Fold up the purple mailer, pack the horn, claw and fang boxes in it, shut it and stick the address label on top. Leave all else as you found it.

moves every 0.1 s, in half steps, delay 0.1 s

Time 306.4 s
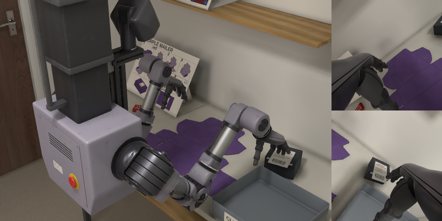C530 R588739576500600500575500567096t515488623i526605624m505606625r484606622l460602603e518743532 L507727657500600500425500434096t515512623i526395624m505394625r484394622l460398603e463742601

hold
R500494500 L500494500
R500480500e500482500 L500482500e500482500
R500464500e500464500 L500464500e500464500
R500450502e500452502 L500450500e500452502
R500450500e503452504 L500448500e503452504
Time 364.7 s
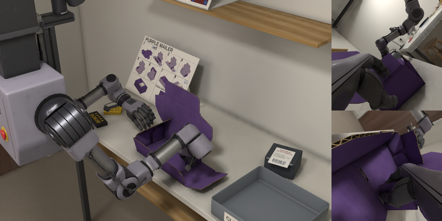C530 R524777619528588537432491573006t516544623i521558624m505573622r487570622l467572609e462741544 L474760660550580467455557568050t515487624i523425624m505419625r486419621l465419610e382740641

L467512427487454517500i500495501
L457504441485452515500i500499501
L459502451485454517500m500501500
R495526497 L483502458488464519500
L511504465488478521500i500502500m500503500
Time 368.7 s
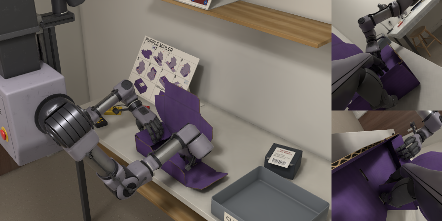C530 R524777619529588537432491573006t516544623i521558624m505573622r487570622l467572609e462741544 L481770653525596485440528575061t515486624i525409626m505411626r486415621l465421610e398741628

L495514495516498507500l501503500
L493516495516498507500t500497500i500499500l501504500
L491520496514498509500t500497500m500501500
L491522496514498509500m500501500l501504500
L489524496514500507500t500495499i500505501m500503501l498488500
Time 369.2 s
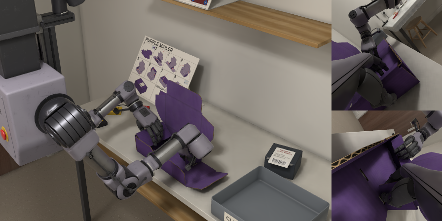C530 R524777619528588537432491573006t516544623i521558624m505573622r487570622l467572609e462741544 L481770653522598497438516577060t515482624i525405625m505410624r486415621l466427610e401741621

L487526497510500508500t500495499
L487528497504498511500
L486530501495498517500
L485532505486500523500
L483534508481502528500
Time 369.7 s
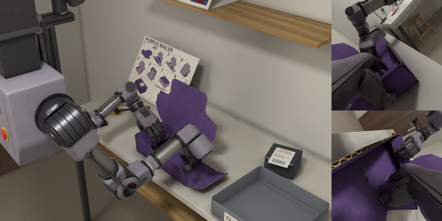C530 R524777619528588537432491573006t516544623i521558624m505573622r487570622l467572609e462741544 L481771653518598498437513576058t515480624i525405625m505410623r486413621l464415610e402741619

L482536510481500528500
L480538510481500528500
L480540510482498530500r500503501
L480542510480498533500r500503502
L478544511482498532500m500506502
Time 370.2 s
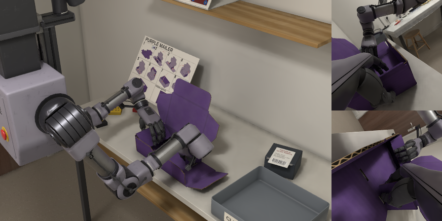C530 R524777619528588537432491573006t516544623i521558624m505573622r487570622l467572609e462741544 L481771654503597478436519575056t515477624i525405626m505407623r485408620l464413609e407735630

L477544509491498526500r500504502l500501500
Lr500504502
Lr500504502
hold
R494504499500500500500 L494502499500500500500r500504502
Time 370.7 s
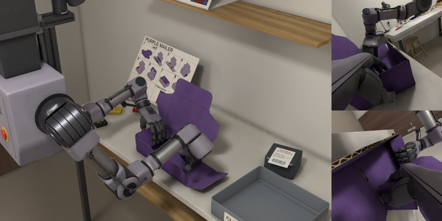C530 R524777619528588537432491573006t516544623i521558624m505573622r487570622l467572609e462741544 L480772655498595470437522574058t515477623i525405626m505404623r485403620l463409608e409732635

Ll501505502
R494504501 L494506499r500502501
Ri499483492 Lt500498500i500501500m500505501
Li500501500l499500500
Rt503517494
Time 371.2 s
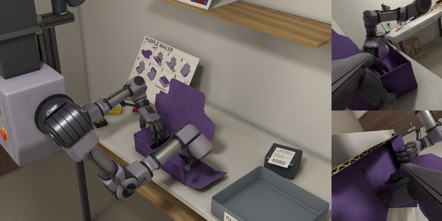C530 R524777619529588537432491573006t516544623i521558624m505573622r487570622l467572609e461742544 L480771655500595469437524574056t515479624i525408626m505408625r485405622l464413610e409732635

R498510500i499484493 L492520500502498512500
R498522500496498501500 L484542501504496522500r500499500
R498528498 L480552500506494527500
L478544500i500504500
R495530497 Lt500498500i499507501m500504500l499500500
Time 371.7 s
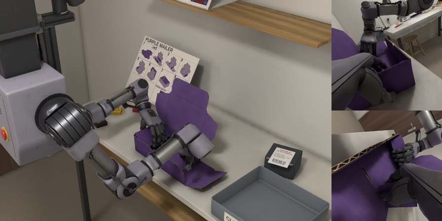C530 R524777619528588537431491572005t516546623i522559624m505573622r487570622l467572609e461741544 L480775654492595471434516573055t515478624i525404625m505411625r485405622l461400605e411731634

R496530499496500501500 Lt500496500i499508501r500501500l500499500
Rt503516494 Lt500495499m500502500
Lt501495499i499510501m500502500l500502501
Lt501495499i499511501m500503500r500501500
Lt501494499i499512502
Lt501493498i499512501r500502500l501504502
L482516504502498508500t500496499i499507501m500502500r500501500l500502501
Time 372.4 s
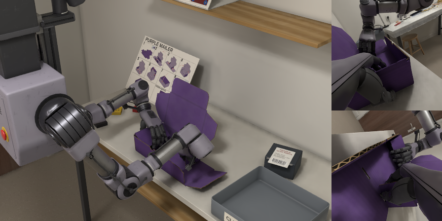C530 R524777619528589537431491572005t516546624i522559624m505573622r487570622l467572609e462741544 L479776654491596472434515573051t515475624i525403625m505414625r485406622l460396602e411731633

L484514503503498505500t500499500i500501500m500500499r500499500l500501500
L486512501503498504500t500501500i500499500m500499500l500500501
R496530499496500501500 L488510500502498502500t500501500m500499500r500498500
L492506500502498502500t500502500i500501500m500499500l500501501
L494504499504498501500t500502500i500501500m500499500r500499500l501502502
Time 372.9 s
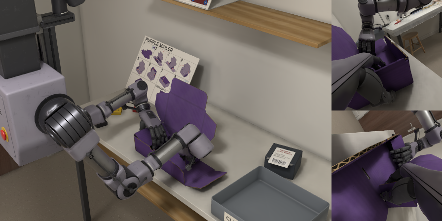C530 R524777619528589537431491572005t516546624i522559624m505573622r487570622l467572609e462741544 L479776654493596475433514573055t515476623i525400624m505412625r485404622l460395601e410732632

L493500497504498497500t500505501i500498501m500496501r500495500
L495496497505498495500t500514501i500496501m500492500r499494500
L496494499505498493500t500521501i501494500m500490500r499491500l501504502
L496492499504498491500t500522500m500490500
L496486501504500489500t500518500i500499500m500490500r500497500l500502501
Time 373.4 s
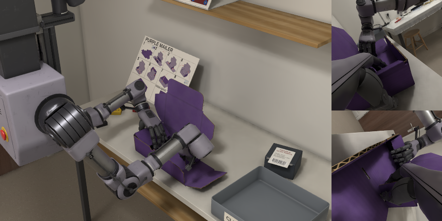C530 R524777619528589537432491572005t516546624i522559624m505573622r487570622l467572609e462741544 L479774654498598479433515573081t515494625i526394624m505402626r484395622l460398603e408735630

L498476500503500487500t500512499
L500466498501500485500
L501456496499498484500m500500499
L500446498497498484500m500502500l499497499
L496438503493500485500m500502500
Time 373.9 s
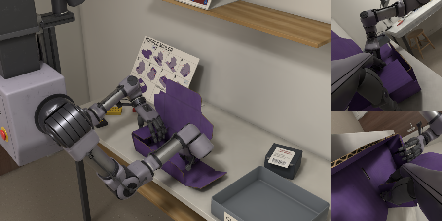C530 R524777619528589537432491572005t516546624i522559624m505573622r487570622l467572609e462741544 L480766653511597481435522573096t515510624i526394624m505394625r484393622l461401605e404737629

L493428507489500484500l499497498
L487422515482500483500
L480426522478500482500l500499500
L475442528478500482500l500501501
L478462523483500485500l500501500
